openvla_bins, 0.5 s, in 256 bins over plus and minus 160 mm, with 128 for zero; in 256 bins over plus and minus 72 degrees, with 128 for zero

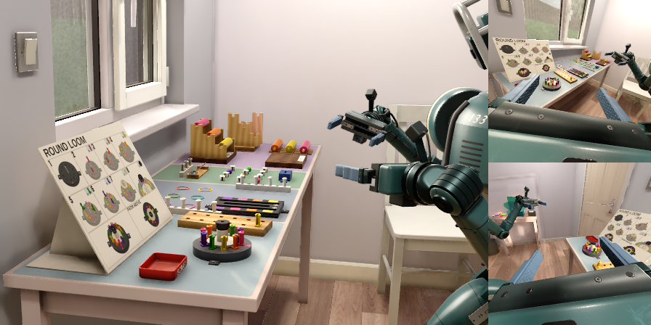R 282 -76 1684, -49 24 -84, -84 -39 38, 110. L 223 15 1150, -46 -12 88, 89 0 46, 110. Base. Camera 1259, 2 -98 -21

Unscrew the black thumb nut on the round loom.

128 128 128 128 128 128 255 128 128 128 128 128 128 255 141 121 123
